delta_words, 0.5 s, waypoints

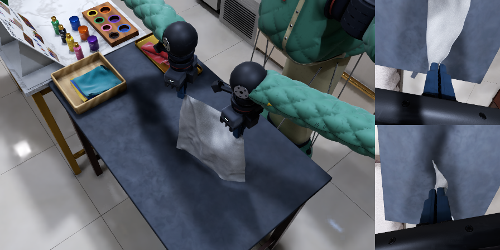R -16 795 690, 0 100 -1, 48 0 88, 2. L 143 795 547, 0 100 -1, 80 0 60, 2. Base. Camera 1104, 0 81 58, 100 0 0

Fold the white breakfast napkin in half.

R left 8 up 7 away 77 tipaway 1 cw 11 close 1 L left 13 up 8 away 59 tipaway 1 ccw 1 close 1
